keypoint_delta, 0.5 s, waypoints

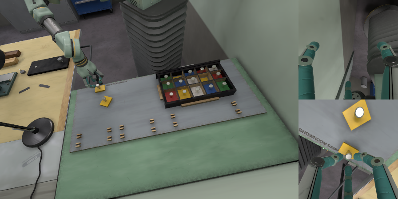R -371 597 498, 0 100 0, -98 0 -21, 31, tips 0 -23 147, 20 12 147, -20 12 146. L 258 326 871, 23 92 33, -69 39 -61, 142, tips 0 82 147, 71 -41 147, -71 -41 147. Base. Camera 679, -9 85 52, 99 11 0

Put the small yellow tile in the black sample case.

R501524500488500497509499501t500507500i495497500m504497501 L500500500500500499500500499 B500500500
